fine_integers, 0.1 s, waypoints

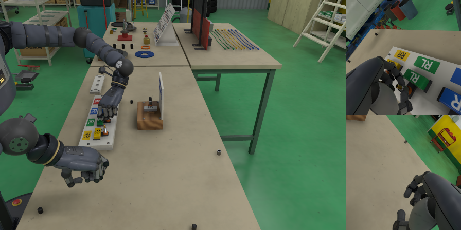R 399 -419 124, 6 1 -100, 96 26 6, 15, tips 17 26 106, 17 68 108, 7 44 74, -10 40 66, -21 39 59. L 454 3 39, -4 -4 -100, 63 77 -6, 3, tips 18 -33 106, 20 -58 108, 7 -45 63, -10 -42 56, -22 -42 51. Base. Camera 475 -926 621, 22 82 -52, 97 -24 3
39928,-41912,12393,18886,24556,700,1473,1720,2588,10617,1747,6761,10769,658,4360,7381,-979,4010,6593,-2124,3866,5921,45396,263,3858,-10493,-29395,808,287,1818,-3341,10636,1959,-5804,10759,678,-4452,6266,-1001,-4195,5605,-2190,-4169,5059,0,0,0

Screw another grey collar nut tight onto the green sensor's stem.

39938,-41958,12383,18782,24649,714,1433,1716,2516,10696,1751,6748,10763,660,4333,7345,-985,4016,6575,-2097,3868,5921,45149,256,3780,-21362,-22459,564,0,1889,-4192,10179,2049,-4934,10284,678,-4403,6332,-1050,-4147,5664,-2136,-4128,5083,-79,-6,0
